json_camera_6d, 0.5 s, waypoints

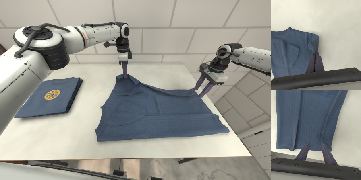R 401 13 574, 0 70 72, -6 -72 70, 50. L -65 -97 603, 0 70 71, -7 -71 70, 4. Base. Head 8 46. Camera 503, 0 -70 -72
{"right": {"position": [0.401, 0.013, 0.574], "rotation": [-0.998, 0.042, -0.045, -0.062, -0.715, 0.696], "gripper": 0.050}, "left": {"position": [-0.065, -0.097, 0.603], "rotation": [-0.997, 0.051, -0.050, -0.071, -0.713, 0.698], "gripper": 0.004}, "base": [0.000, 0.000, 0.000], "head": [0.141, 0.799]}

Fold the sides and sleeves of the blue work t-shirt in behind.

{"right": {"position": [0.393, 0.008, 0.579], "rotation": [-0.998, 0.044, -0.047, -0.064, -0.720, 0.691], "gripper": 0.052}, "left": {"position": [-0.065, -0.097, 0.603], "rotation": [-0.998, 0.050, -0.048, -0.069, -0.713, 0.698], "gripper": 0.000}, "base": [0.000, 0.000, 0.000], "head": [0.142, 0.799]}
